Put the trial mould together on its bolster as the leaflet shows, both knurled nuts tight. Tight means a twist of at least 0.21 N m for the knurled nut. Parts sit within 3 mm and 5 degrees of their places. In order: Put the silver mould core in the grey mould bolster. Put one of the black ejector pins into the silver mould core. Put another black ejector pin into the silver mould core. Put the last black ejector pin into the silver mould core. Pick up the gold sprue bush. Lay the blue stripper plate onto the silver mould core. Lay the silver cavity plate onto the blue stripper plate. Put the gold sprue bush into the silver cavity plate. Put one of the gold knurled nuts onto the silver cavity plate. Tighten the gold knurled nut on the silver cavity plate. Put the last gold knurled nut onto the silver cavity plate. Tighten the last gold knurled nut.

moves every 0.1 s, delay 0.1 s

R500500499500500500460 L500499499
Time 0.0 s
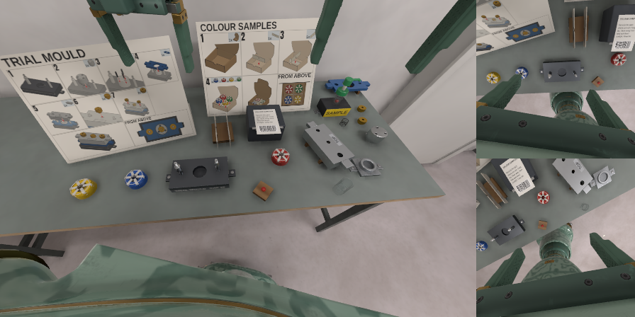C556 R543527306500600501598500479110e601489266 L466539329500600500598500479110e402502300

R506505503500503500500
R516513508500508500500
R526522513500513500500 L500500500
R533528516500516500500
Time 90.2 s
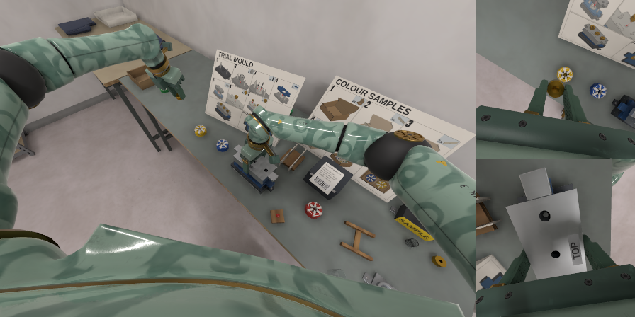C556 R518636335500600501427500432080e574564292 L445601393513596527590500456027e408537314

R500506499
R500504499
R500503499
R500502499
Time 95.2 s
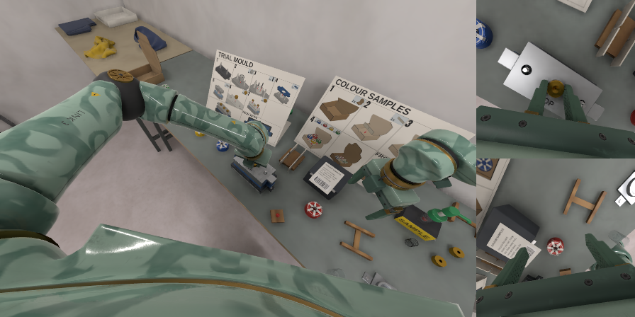C556 R591615293499600500507500400096e637539241 L518633336513595527590500456027e445550321

L500499499500500500512
hold
L500499500
hold
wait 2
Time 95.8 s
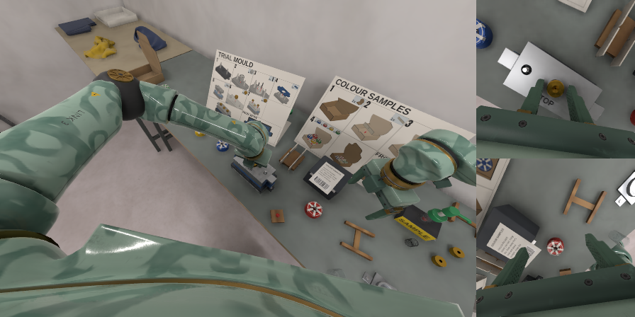C556 R590615293499600500507500400096e637539241 L518633335513595527590500456039e445550321

R512500493500506500460 L497486499
R526500486500512500460 L493474499499500500500
R538499479500517500460 L478474496498504501500
R544500476500521500485 L462481493496508502500
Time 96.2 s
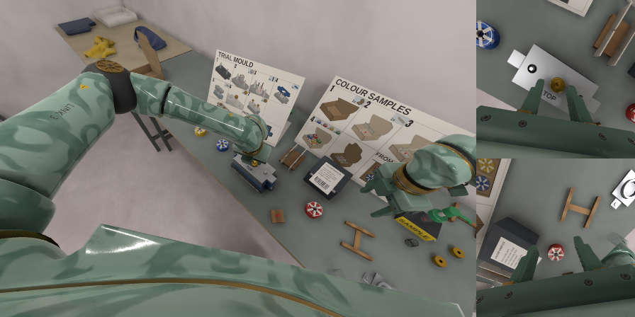C556 R600615288499600500491500400051e639539230 L513625335513596525589500454039e439545322

R545501475500525500500 L452488493495509503500
R546501475500527500500 L449492493495509503500
R547503474500531499500 L448493492495509504500
R547506473499535498500 L448493491495509504500e454488485
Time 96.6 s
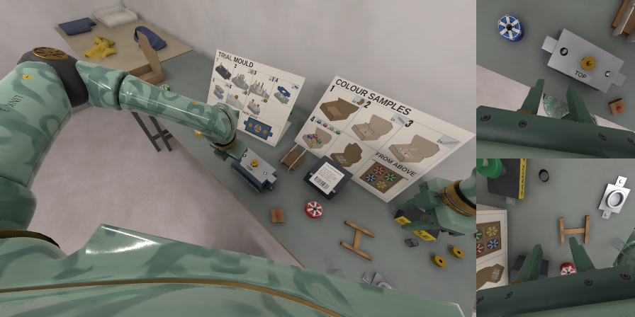C556 R621616277499600501451500413045e639538209 L492620332512598517581500442039e419540319

R545508472499537499500 L448493492496509504500e456488482
R544510472500538499500 L448493492496510504500
R544512473500540499500 L447493492495510505500
R544514474500540499500e496502483 L447493492495509505500
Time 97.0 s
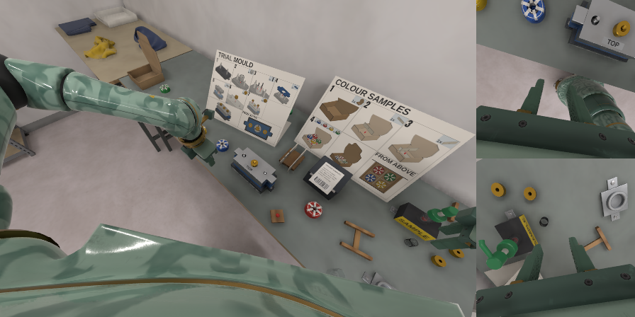C556 R640621265499600501411500454045e636537198 L470617328509599509572500431039e400536310

R546516481500534499500e499503493 L448494492496509505500
R548516490500528499500e502503507 L448493492496509505500
R550516498500523499500e504504520 L448493493496509505500
R549517504499519499500 L451494493497509505500
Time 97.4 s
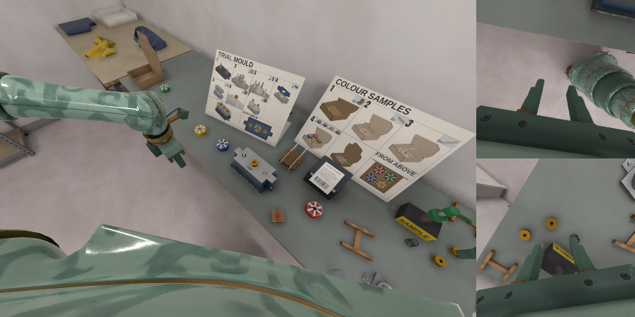C556 R661628259499600501400499497045e637538200 L448614325504600503562500422039e384534296

R542519506499516499500 L460495494497507504500
R533522505500512499500 L472497496498505503500
R520523503500506499500 L485498498
R508521502500502499500 L494499499
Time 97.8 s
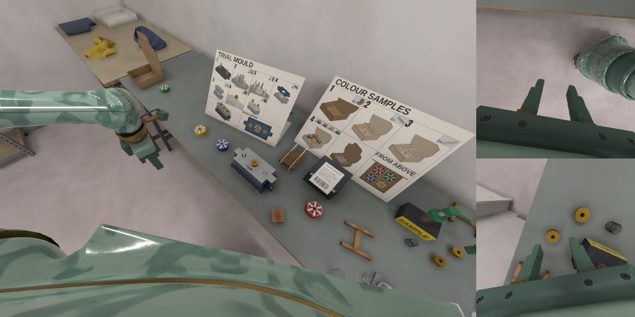C556 R675637261499600500401499516045e639541214 L436613323501600501555500417039e377535287

R501513501 L498500500499500501500
hold
hold
R500500500
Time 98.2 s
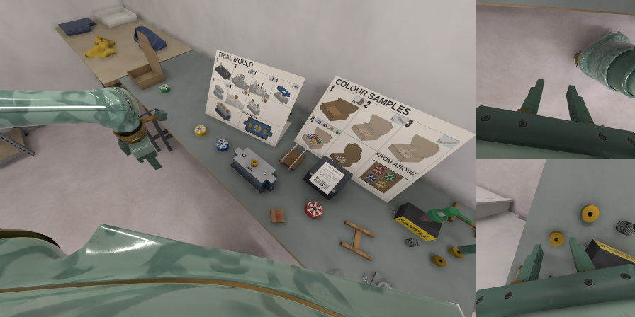C556 R676641261500600500401500517045e639542216 L436613323500600500555500417039e377534288

hold
hold
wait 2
R499508501
R499517503
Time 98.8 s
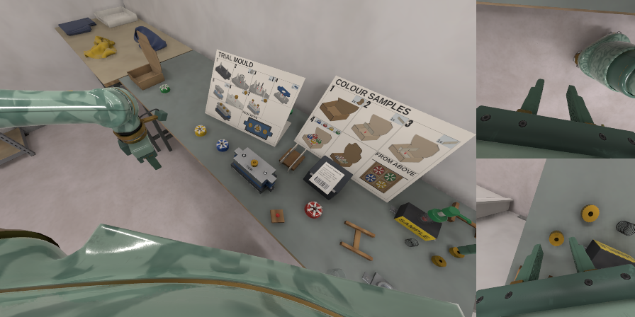C556 R676641261500600500401500516045e639542217 L436613323500600500555500417039e378534288

R500519503
R500516501
R500511499
R500507499
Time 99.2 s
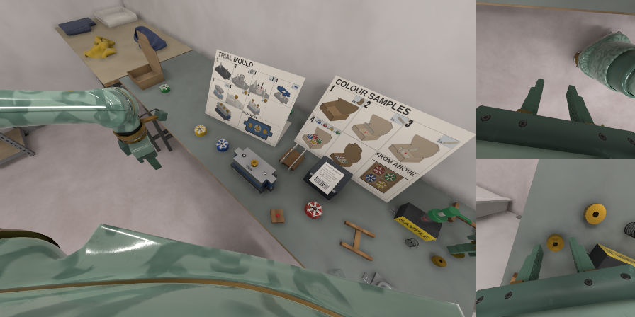C556 R675649262500600500401500516045e639545223 L436613323500600500555500417039e377534287

hold
R500501500
hold
R499500500500500500460
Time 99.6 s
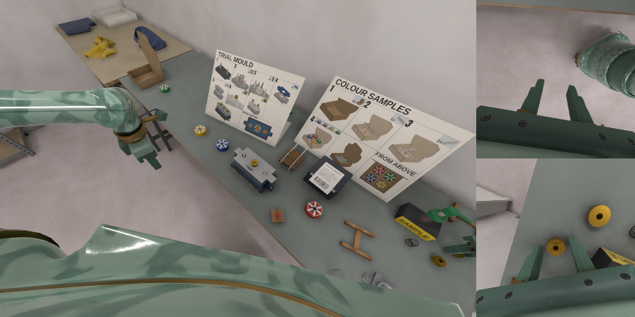C556 R676650262500600500401500516045e639546223 L436613323500600500556500417039e377534288

R499499500500500500460
R500499500500500500467
hold
hold
hold
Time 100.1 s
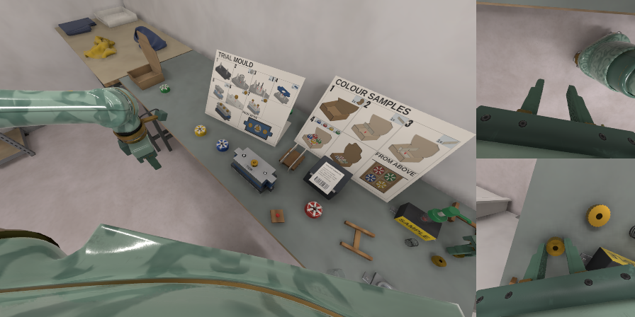C556 R675650262500600500401500516029e639546223 L436613323500600500556500417039e377534288

R500484500
R499468500
R498454500
R495447501500497500500
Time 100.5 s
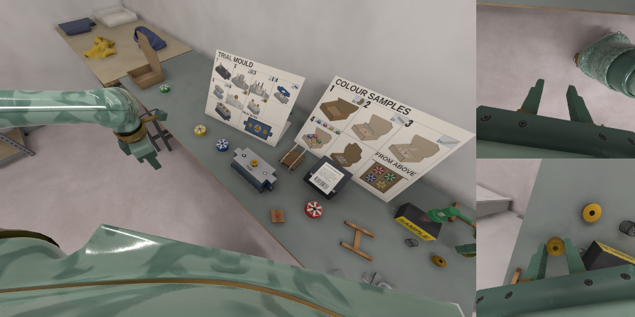C556 R675638262500600500401500516029e639541215 L436613323500600500555500417039e377534288

R488446503501483501500
R480449505501468501500
R473451507501460501500
R468454509501458501500
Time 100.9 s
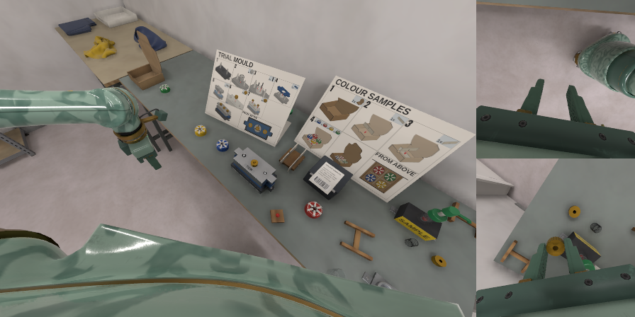C556 R667616264500600502403501477029e637538201 L436613323500600500556500417039e377534288

R463460512501463501500e498499488
R458467516501470502500e500500496
R454475519500476501500e501500504
R451481521500480501500
